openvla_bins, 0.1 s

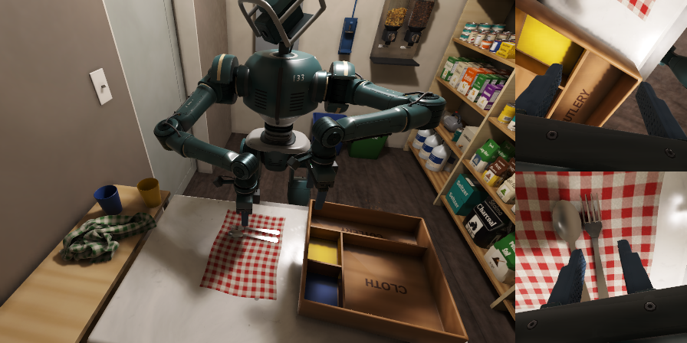R -40 150 843, -3 79 61, 2 -61 79, 36. L 167 68 760, -2 79 61, -11 -61 78, 81. Base. Camera 1535, 2 -79 -61

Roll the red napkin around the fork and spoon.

120 120 139 129 124 124 84 114 128 140 128 128 128 94 128 128 128
